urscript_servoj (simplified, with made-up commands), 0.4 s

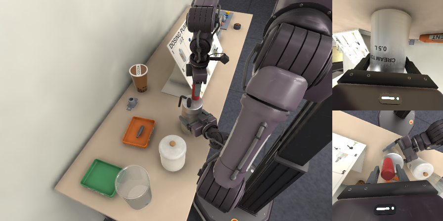R joints 92 7 -108 112 -73 -6 162, 317 24 252, 1 0 -100, -52 85 0, 48. L joints 6 37 -95 90 58 1 34, 324 43 97, 83 -49 -27, 51 86 0, 89. Torso joints 945. Base. Camera 105 589 853, 34 -53 -78, -87 -50 -4
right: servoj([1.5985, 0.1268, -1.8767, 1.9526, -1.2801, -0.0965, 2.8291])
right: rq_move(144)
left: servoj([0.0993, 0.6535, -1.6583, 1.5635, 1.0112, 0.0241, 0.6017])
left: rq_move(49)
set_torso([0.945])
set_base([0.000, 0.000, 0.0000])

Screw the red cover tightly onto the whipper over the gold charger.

right: servoj([1.6179, 0.1122, -1.9090, 1.9470, -1.2434, -0.0858, 2.6441])
left: servoj([0.0982, 0.6461, -1.6568, 1.5461, 1.0078, 0.0279, 0.6109])
left: rq_move(72)
set_torso([0.949])
set_base([0.000, 0.000, 0.0001])
